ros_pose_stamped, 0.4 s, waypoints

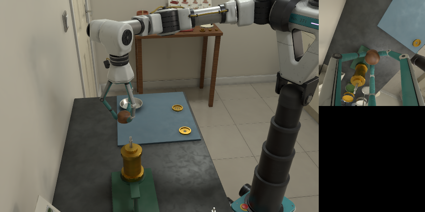R 659 -245 236, 0 1 -100, -89 45 1, 39, tips 0 -25 197, 23 14 198, -22 14 199. Base. Camera 1084 532 831, -51 -68 -53, -80 60 0
pose: {position: {x: 0.6589, y: -0.2446, z: 0.2361}, orientation: {x: 0.524, y: -0.852, z: -0.004, w: 0.000}}
gripper: {position: 0.0393}
thumb: {thumb_x: 0.0000, thumb_y: -0.0250, thumb_z: 0.1970}
index: {index_x: 0.0232, index_y: 0.0144, index_z: 0.1984}
middle: {middle_x: -0.0219, middle_y: 0.0139, middle_z: 0.1987}
base: {forward: 0.0000, left: 0.0000, turn_left: 0.000}

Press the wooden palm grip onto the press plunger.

pose: {position: {x: 0.6985, y: -0.1471, z: 0.2920}, orientation: {x: 0.618, y: -0.786, z: 0.001, w: -0.001}}
gripper: {position: 0.0446}
thumb: {thumb_x: 0.0000, thumb_y: 0.0151, thumb_z: 0.1810}
index: {index_x: -0.0301, index_y: -0.0172, index_z: 0.1680}
middle: {middle_x: 0.0311, middle_y: -0.0187, middle_z: 0.1672}
base: {forward: 0.0000, left: -0.0002, turn_left: 0.000}
